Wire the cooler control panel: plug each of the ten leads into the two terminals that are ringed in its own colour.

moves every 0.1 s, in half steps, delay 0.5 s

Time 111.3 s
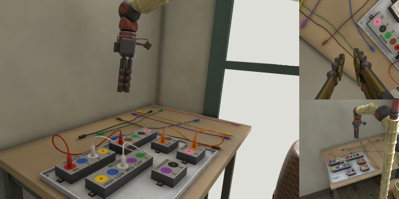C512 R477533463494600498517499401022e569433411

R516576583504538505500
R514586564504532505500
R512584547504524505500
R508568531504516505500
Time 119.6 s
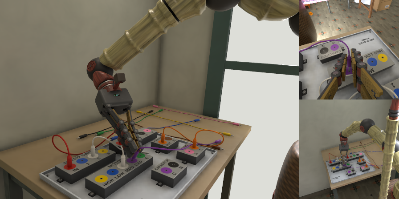C512 R493558379545561435418500443010e546456399

R498498508513500509500
R497496510519500515500
R497496510525500517500
R498498508527498518500
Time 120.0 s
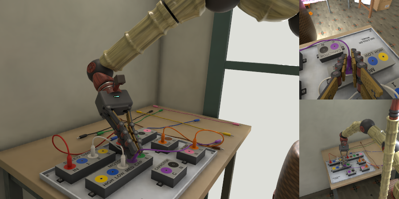C512 R493559379545561435418500443010e546457399

R499500506528500519500
R499502506528500519500
R502504505527500518500
R503504504525500517500
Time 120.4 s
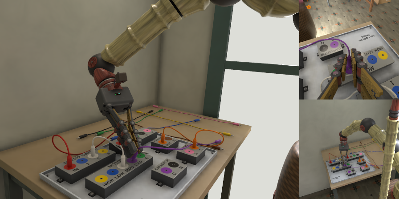C512 R493559379542569440418500443010e548452397

R504504502517500511500
hold
R504500502502500501500
hold
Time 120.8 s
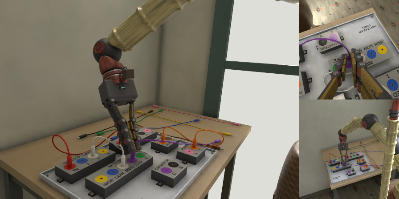C512 R492558380531584456418500443010e555441391

R504500500
hold
hold
R505500498504500505500
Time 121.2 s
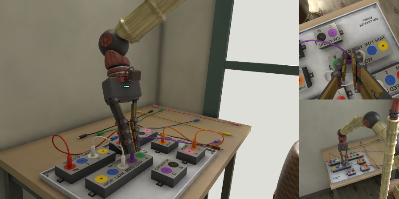C512 R491558381524591466418500443009e560436388

R507498495508500511500
R507502495508500511500
R507508495
R507514495
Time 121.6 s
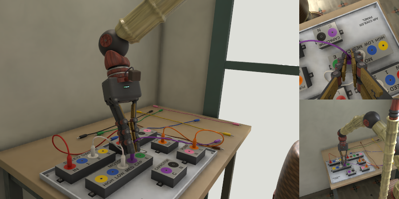C512 R491559381524591466418500443009e560436388

R507520495
hold
R508522493
R508520493
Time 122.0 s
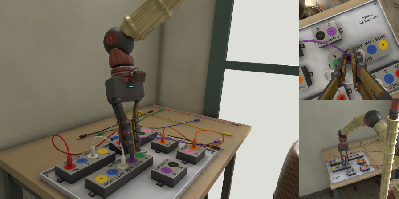C512 R492559381518594470418497443009e564432386

hold
hold
R506510497
R503502499498500499510
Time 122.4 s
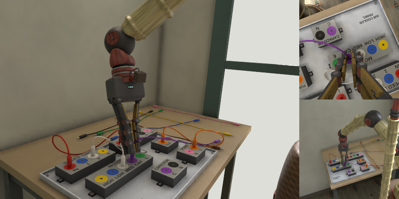C512 R492559381518594470418497443009e563433386

R500498500500500500508
R500496500500500500500
hold
hold
R503496499
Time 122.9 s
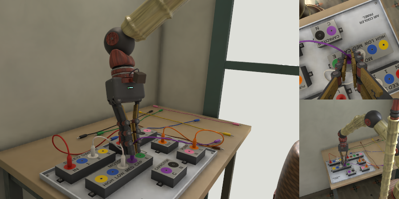C512 R492559381518594471418498443009e563433386

R504496500
hold
hold
R502496501
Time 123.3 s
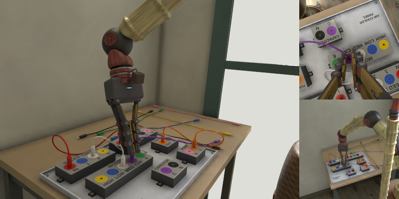C512 R491559381519594471418499442011e562433386

R499492506505500503500
R496488512510500503482
R498488508
hold
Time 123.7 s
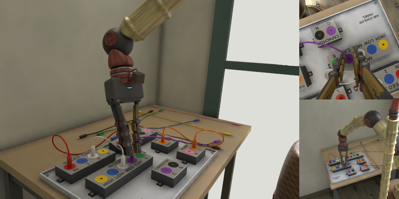C512 R491559381519594470418498442018e563433386

hold
hold
hold
hold
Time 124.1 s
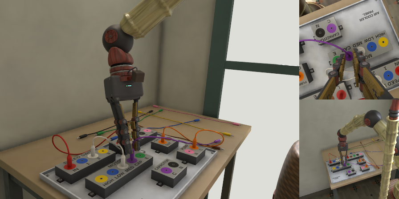C512 R490558382518595474418499442018e564432385

hold
hold
hold
R504496500
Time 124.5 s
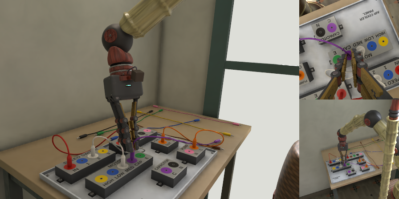C512 R490558382518595474418500442010e564432385

R505498498
R505502498
R508508497
R511514497
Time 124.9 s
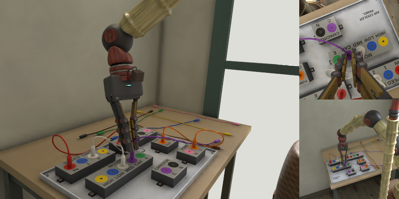C512 R490558382518595474418500442009e564432385

R511518497501500498500
R511520497
R511524497
R511526497
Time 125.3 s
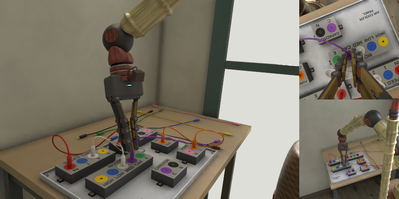C512 R490558382517595474418499443009e564432385

R513528496
hold
hold
R511516497
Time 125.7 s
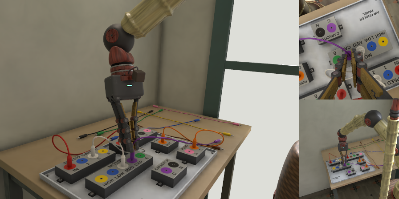C512 R491558382517595474418499443009e564432385

R511508497
R512510499
R513514498
R516520495
R518524491
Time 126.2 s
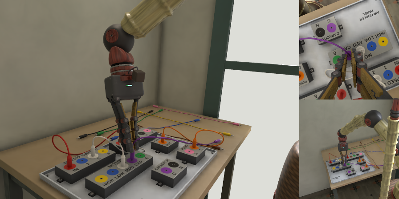C512 R491558382517595474418499443009e563432385

R520528492
R520528497
R515524497
R512522495
